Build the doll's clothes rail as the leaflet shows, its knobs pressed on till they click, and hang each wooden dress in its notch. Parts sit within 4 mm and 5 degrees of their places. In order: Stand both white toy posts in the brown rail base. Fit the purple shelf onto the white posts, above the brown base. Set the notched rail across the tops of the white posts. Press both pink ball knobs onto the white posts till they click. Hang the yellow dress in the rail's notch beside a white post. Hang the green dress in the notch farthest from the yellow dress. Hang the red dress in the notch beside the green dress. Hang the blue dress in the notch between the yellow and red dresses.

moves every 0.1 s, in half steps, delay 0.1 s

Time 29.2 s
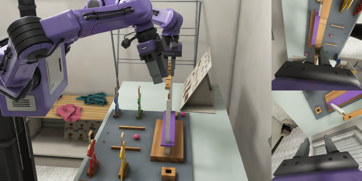C522 R519585482531594487539500592050e433543441 L533605549500600500401500514017e460543592

hold
hold
hold
hold
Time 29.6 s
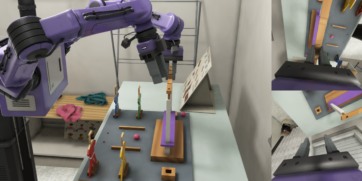C522 R518585482531594487539500592050e433543441 L533609548500600500401500514017e461545591

hold
L499504502
L501508503
L501512503
L501514503
L499516502
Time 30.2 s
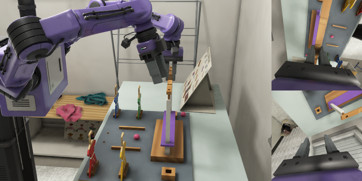C522 R518585482531594487539500592050e433543441 L533610549500600500401500514017e461545591

L499518502
L500518500
L500518500
L500518500
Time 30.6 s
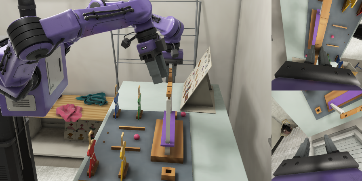C522 R518585482531594487539500592050e433543441 L533612549500600500401500514017e462546591

L497518501
L497518501
L497518501
L500518500
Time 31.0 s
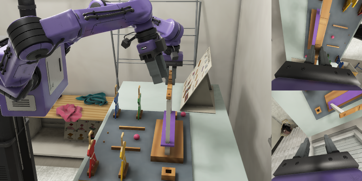C522 R518585482531594487539500592050e433543441 L533615549500600500401500514017e462546591

L500514500
hold
hold
R498506503 L499504502502500501521
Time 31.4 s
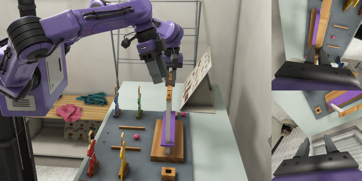C522 R518585482532594487539500592050e433543441 L533616549500600500401500514017e462546591

R496518517502504501500
R491538535505510503500 L500500500
R484562562508518506500 L500482500
R478582586512524508500 L500458500
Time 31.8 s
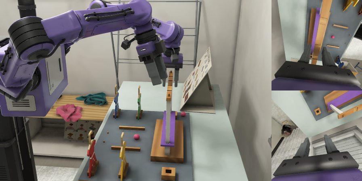C522 R517589485530595487543499590050e434544442 L533616549500600501401500514038e462547590

R470598605513528509500 L500434507498502499500
R467604616513530509497 L499420516499506497500
R467604620513530509500 L502420540499516497500
R464604623513530509500 L503428567502526497500e485464550
